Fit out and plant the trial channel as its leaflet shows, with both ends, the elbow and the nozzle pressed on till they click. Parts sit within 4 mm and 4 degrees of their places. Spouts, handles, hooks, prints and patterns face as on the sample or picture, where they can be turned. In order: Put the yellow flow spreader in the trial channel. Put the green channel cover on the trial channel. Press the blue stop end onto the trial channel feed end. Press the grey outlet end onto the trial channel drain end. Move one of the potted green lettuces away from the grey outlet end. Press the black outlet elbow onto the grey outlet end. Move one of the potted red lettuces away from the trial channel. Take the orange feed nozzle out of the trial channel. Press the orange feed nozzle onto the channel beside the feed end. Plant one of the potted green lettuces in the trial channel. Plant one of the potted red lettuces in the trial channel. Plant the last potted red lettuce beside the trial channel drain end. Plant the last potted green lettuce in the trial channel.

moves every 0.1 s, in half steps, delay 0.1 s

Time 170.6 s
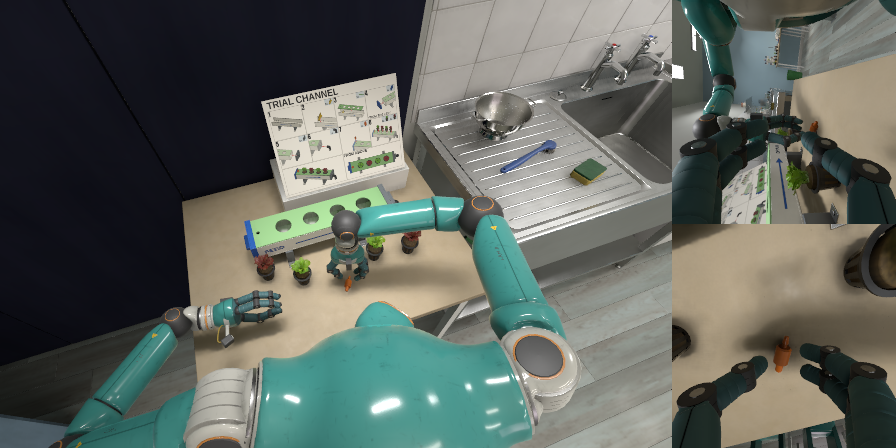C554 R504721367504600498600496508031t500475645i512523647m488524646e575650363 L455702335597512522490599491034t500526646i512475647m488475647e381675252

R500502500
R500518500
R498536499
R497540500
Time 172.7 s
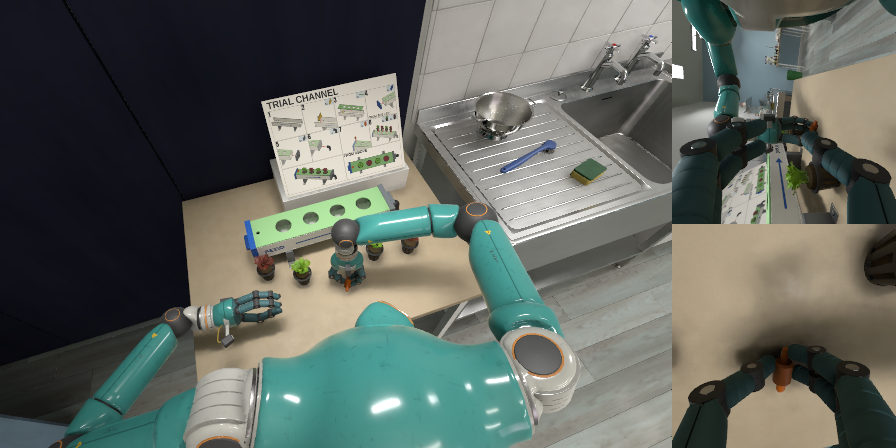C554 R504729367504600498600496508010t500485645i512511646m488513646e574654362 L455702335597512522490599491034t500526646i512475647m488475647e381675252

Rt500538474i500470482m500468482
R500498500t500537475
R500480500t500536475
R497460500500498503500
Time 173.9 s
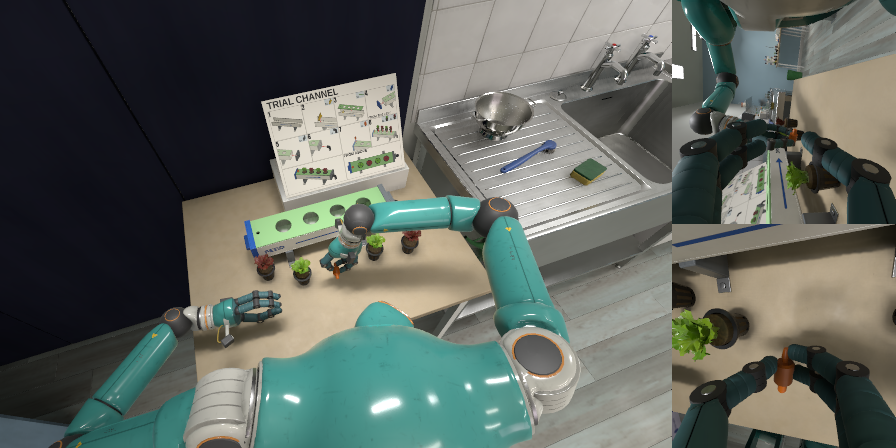C554 R494713370474596502591524535009t500486644i512511646m488513646e583650362 L455702335597512522490599491034t500526646i512475647m488475647e381675252

R468472511514478527500
R467474509514478527500
R467474512517480527500e515504497
R468472515520482526500
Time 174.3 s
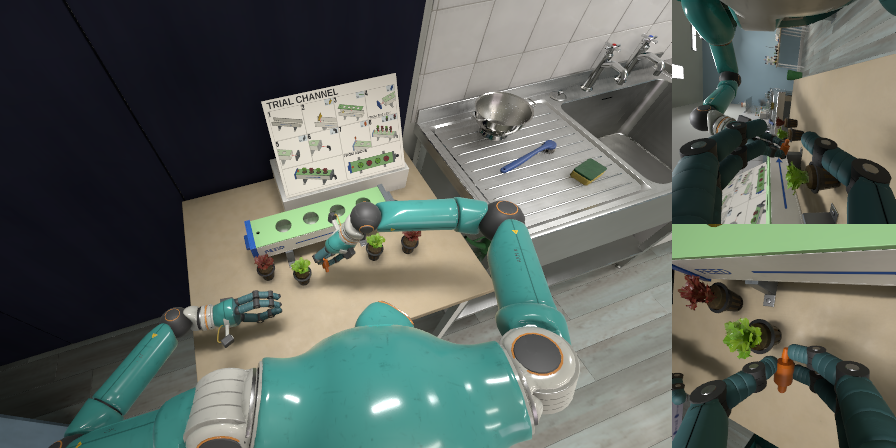C554 R486707372454589506577536553009t500486644i512511646m488513646e587652361 L455702335597512522490599491034t500526646i512475647m488475647e381675252

R468472515520482526500
R465474515521482525500
R466474517524482524500
R468474518524484524500
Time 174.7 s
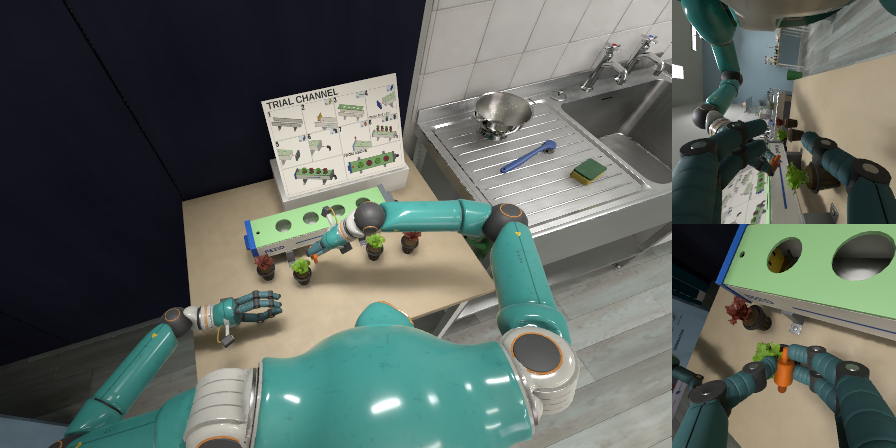C554 R479700375438577512561539569009t500486644i512511646m488513646e589654361 L455702335597512522490599491034t500526646i512475647m488475647e381675252

R468476521524484524500
R465476521525486523500
R465476521528486522500
R465476521528486522500
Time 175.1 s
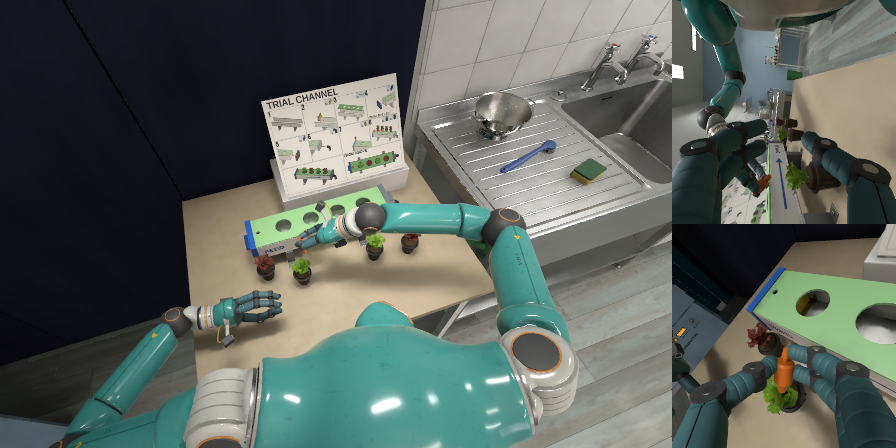C554 R471695380424563516546534582009t500486644i512511646m488513646e590657360 L455702335597512522490599491034t500526646i512475647m488475647e381675252

R467476522528488522500
R464478523528490522500
R461482520529490521500
R458484520531492519500
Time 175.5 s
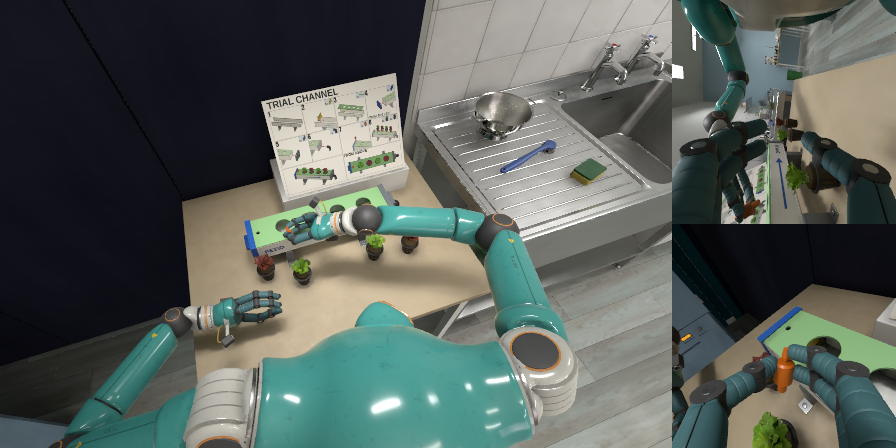C554 R463690384413545520532521592009t500486644i512511646m488513646e588662359 L455702335597512522490599491034t500526646i512475647m488475647e381675252

R455488518531492519500
R455494515532492521500
R453500514532494521500
R450502511531496519500t500536476m500467481
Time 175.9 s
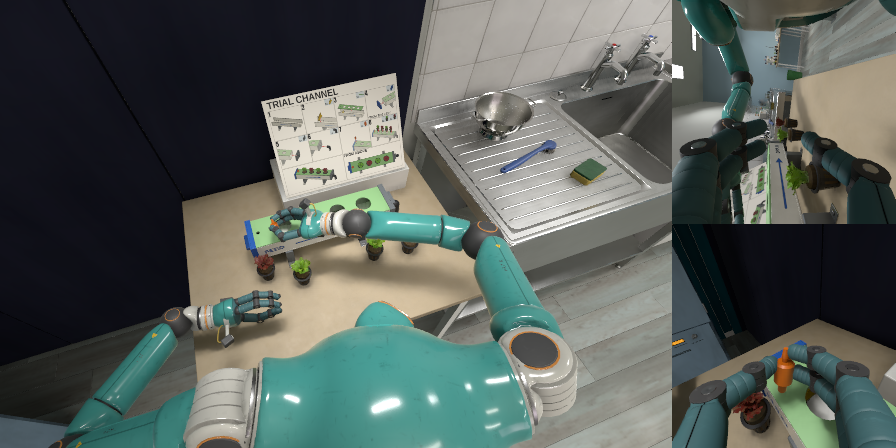C554 R453687388406527522524503597009t500486644i512511646m488513646e581668359 L455702335597512522490599491034t500526646i512475647m488475647e381675252

R450506508531496519500
R453512508530496517500
R461518507524498514500
R471522505517498511500
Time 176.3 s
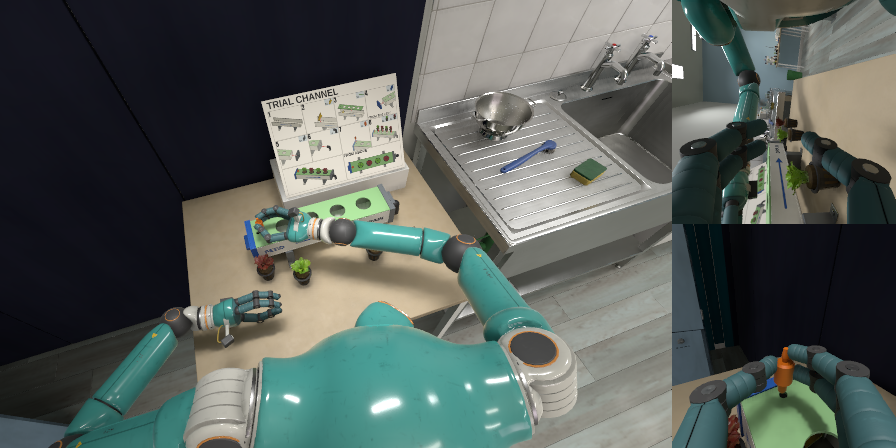C554 R442688390403510523521483596009t500486644i512511646m488513646e571677355 L455702335597512522490599491034t500526646i512475647m488475647e381675252

R483516502509500505500
R494506501
hold
hold
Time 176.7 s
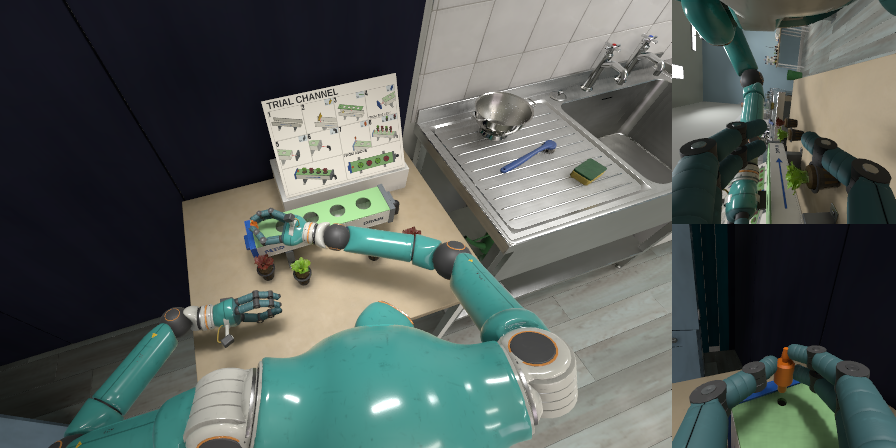C554 R439691390403505523521478595009t500486644i512511646m488513646e566680353 L455702335597512522490599491034t500526646i512475647m488475647e381675252

R500508503493500499500
R501518506490500500500
R502518504493500499500
R502514501
R502512501
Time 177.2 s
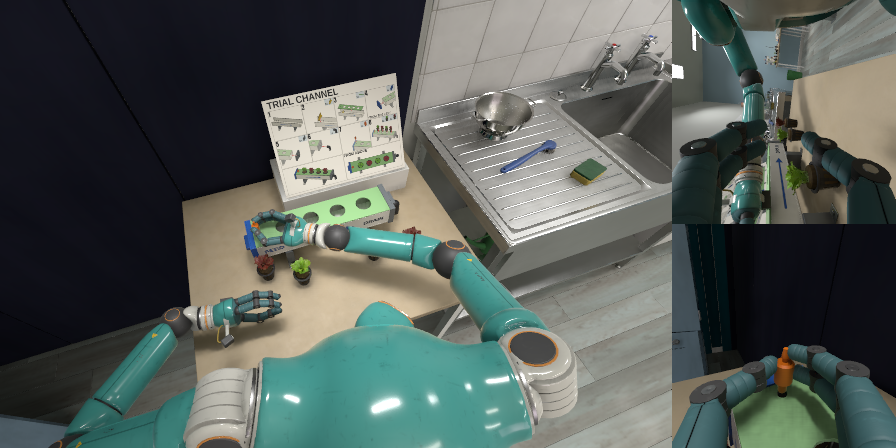C554 R439694391403507522521483596009t500486644i512511646m488513646e566680353 L455702335597512522490599491034t500526646i512475647m488475647e381675252

R500512500
R500508500
R500506500
hold
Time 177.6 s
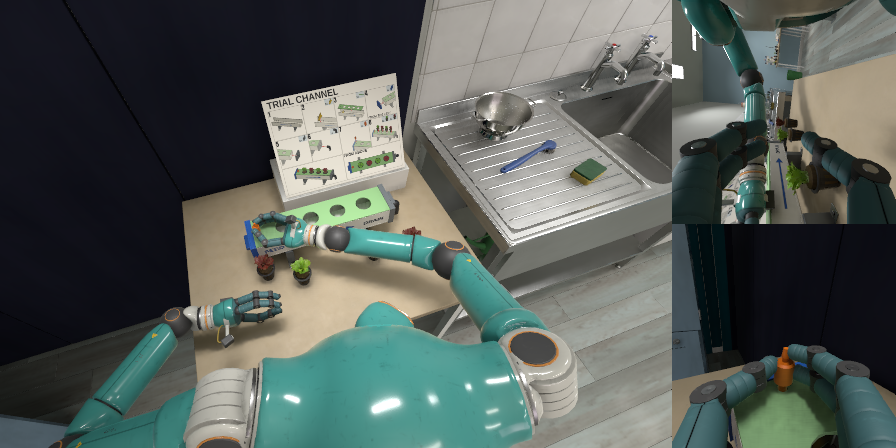C554 R439695391403506522521483596009t500486644i512511646m488513646e565680353 L455702335597512522490599491034t500526646i512475647m488475647e381675252

hold
R500508500
R500512500
R500516500
R502518501
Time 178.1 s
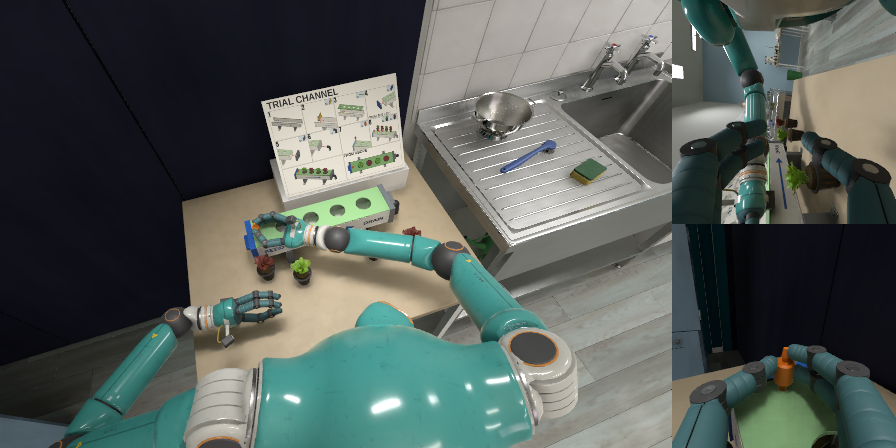C554 R439696391403506522521483596009t500486644i512511646m488514646e565680353 L455702335597512522490599491034t500526646i512475647m488475647e381675252

R502522501
R500520500
R500524500
R502528501
